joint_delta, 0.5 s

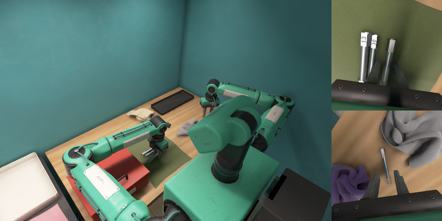R joints 95 89 -92 113 91 -93 -123, 444 -523 66, 0 -1 -100, 56 83 -1, 33. L joints 88 7 -93 104 87 -87 8, 448 -95 15, 0 0 -100, -100 -1 0, 28. Torso joints 548. Base. Camera -63 374 841, 56 -56 -61, -69 -72 3

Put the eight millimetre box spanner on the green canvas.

R490502494501494514495500 L516502519502520483499497
